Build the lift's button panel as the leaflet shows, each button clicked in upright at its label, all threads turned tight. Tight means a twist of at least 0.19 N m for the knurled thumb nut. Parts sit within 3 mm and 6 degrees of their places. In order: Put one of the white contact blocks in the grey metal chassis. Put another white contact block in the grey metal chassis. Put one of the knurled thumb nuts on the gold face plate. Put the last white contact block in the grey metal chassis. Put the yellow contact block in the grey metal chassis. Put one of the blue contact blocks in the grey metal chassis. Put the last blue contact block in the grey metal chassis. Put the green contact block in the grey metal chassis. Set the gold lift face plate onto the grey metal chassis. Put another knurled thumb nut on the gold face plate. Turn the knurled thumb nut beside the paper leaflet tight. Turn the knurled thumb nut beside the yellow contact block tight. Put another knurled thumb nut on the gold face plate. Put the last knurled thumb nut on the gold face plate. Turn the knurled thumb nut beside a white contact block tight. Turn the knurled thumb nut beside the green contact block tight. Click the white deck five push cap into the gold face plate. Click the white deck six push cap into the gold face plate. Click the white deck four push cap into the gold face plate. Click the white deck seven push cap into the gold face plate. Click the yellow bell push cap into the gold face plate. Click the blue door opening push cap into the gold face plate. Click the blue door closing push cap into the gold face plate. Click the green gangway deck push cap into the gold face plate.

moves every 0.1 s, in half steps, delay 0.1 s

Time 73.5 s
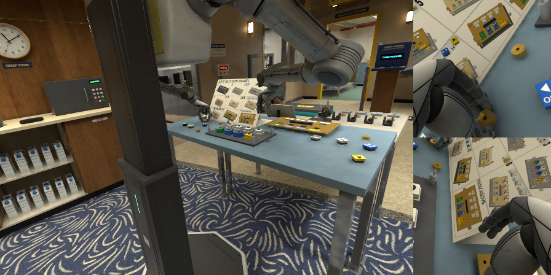C519 R575563511500600500485500599084t510501634i526601636m507601636r489543571e593506400 L490584579500600500402500479017t516468634i526434635m507434635r489454560e389498548

R632498498501534498500 Lt495481494
R632500498500534497500e513482502 Lt495481494
R627506497500534497500 Lt495481494
R620510497501532498500 Lt495481494
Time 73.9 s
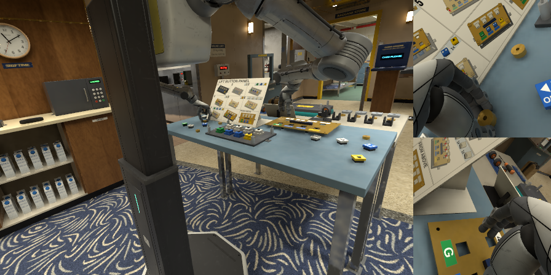C519 R606564511500600499512501599085t510500634i526601636m507601636r489543571e597502399 L490584579500600500402500479017t516468634i526434635m507434635r489454560e389498548

R591520496501524498500 Lt495481494
R560522499501516498500 Lt495481494
R527518500500508497500 Lt495481494
R508506499 Lt495481494
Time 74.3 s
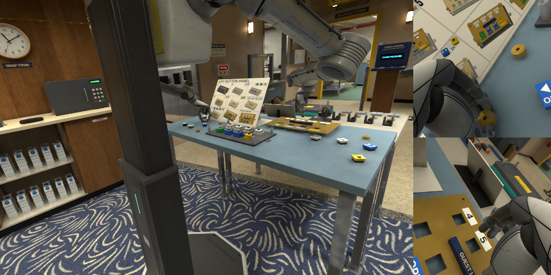C519 R620568511499600500525500597085t510500634i526601636m507601636r489543571e596502401 L490584579500600500402500479017t516468634i526434635m507434635r489454560e389498548

Lt495481494
Lt495481494
Lt495481494
Rt500499500i499502500m500494499 Lt495481494
Rt499496500i496506500m499475491 Lt495481494
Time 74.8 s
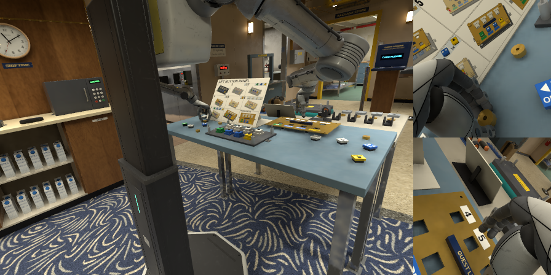C519 R620568511501600499525500597085t510500634i526601636m507601636r489543571e596503401 L490584579500600500402500479017t516468634i526434635m507434635r489454560e389498548

Rt499492500i493508499m499452468 Lt495481494
Rt499491499i493507498m500456452 Lt495481494
Ri495504499m502477458 Lt495481494
Lt495481494
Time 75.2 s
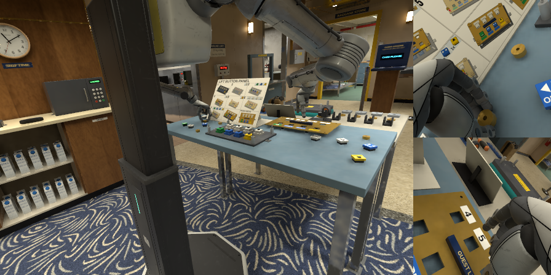C519 R620568511501600499525500597073t509492634i519610635m506553602r489543571e596503401 L490584579500600500402500479017t516468634i526434635m507434635r489454560e389498548

Rm500499493 Lt495481494
Lt495481494
R500502497t501505501i500499501 Lt495481494
R500518497502500501500t501508501i500495501 Lt495481494
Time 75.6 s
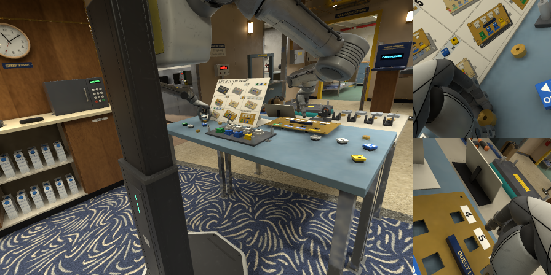C519 R620568511501600499525500597073t509490633i516612634m506547580r489543571e596503401 L490584579500600500402500479017t516468634i526434635m507434635r489454560e389498548

R501536496i500493501 Lt495481494
R501552496t501504500i500493501 Lt495481494
R499556494t501505500i500494500 Lt495481494
R499550494t501507500i500492500 Lt495481494
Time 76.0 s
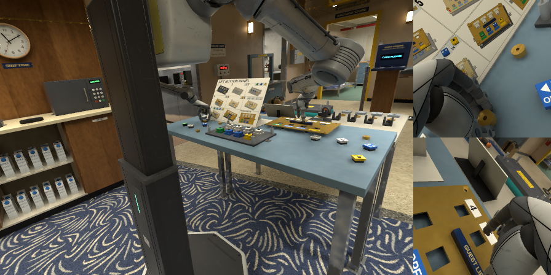C519 R620576511500600500525500597060t510499634i516603636m506547580r489543571e594505403 L490584579500600500402500479017t516468634i526434635m507434635r489454560e389498548

R500534497t502509500i500491500 Lt495481494
R500516497t502510500i500490500 Lt495481494
R500504497t500502500i500498500 Lt495481494
Rt500511500i500491500m500500497r500500498 Lt495481494i497512495
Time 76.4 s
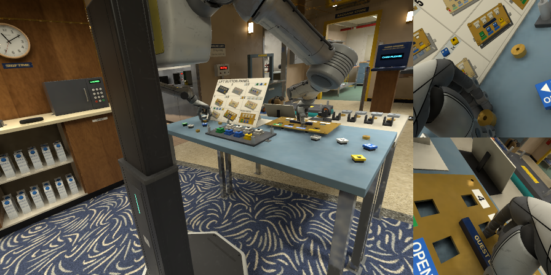C519 R620583510500600500525500597046t511507634i517592636m506547580r489543571e591508404 L490584579500600500402500479017t516468634i526434635m507434635r489454560e389498548

Rt501524499i501479499r500500497 Lt495481494
R498498499502502501500t502532496i502471496m500500496r500500497 Lt495481494
Rt501531496m500500497r500500497 Lt495481494m500506497
Rt503535493i503469493m500500497r500500497 Lt495481494i499511496
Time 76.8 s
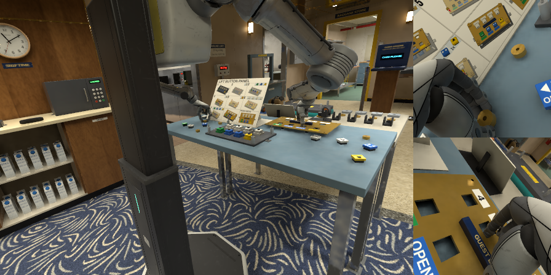C519 R620583511499600500526500597042t512510634i517589636m506547576r489543567e591508404 L490584579500600500402500479017t516468634i525434635m507435634r489454560e389498548

R500494497t502535494m501500497r500500497 Lt495481494
R500476497t502534494m501500497r500501497 Lt495481494
R498454499t502530495i502472495m500500497r500501497 Lt495481494
R488428503t502528496i501475496m500500497r500501497 Lt495481494
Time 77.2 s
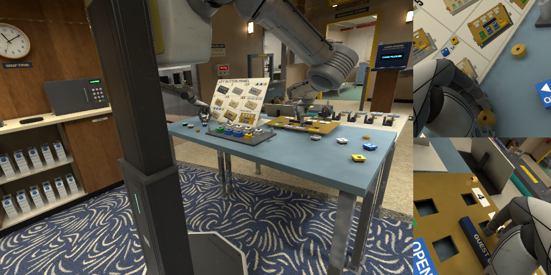C519 R620581511499600500526500597041t512510634i518588636m507547572r489544564e591508404 L490584580500600500402500479017t516468634i526435635m507435634r489454560e389498548

R470414508t501526497i500478497m500500497 Lt495481494
R442424520t501524497i500479497m500501497r500501498e509488504 Lt495481494
R420448526t501524497i501479497e496504517 Lt495481494
R404476527t501525497m500501499r500502499e482520522 Lt495481494
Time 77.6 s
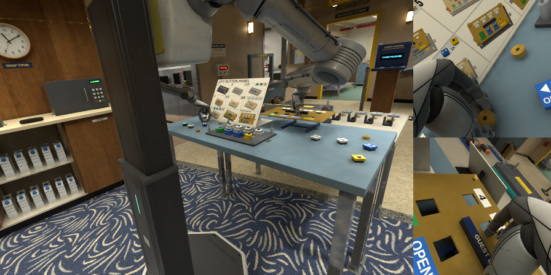C519 R612567513500600501526499597042t512510634i516589635m507548569r489545561e594505401 L490584579500600500402500479017t516468634i526435635m507435634r489454560e389498548

R400488520t501525497i502478497 Lt495481494
R395494506t501525497 Lt495481494
R395494492t501525497 Lt495481494
R395494482t501526497i502477497 Lt495481494
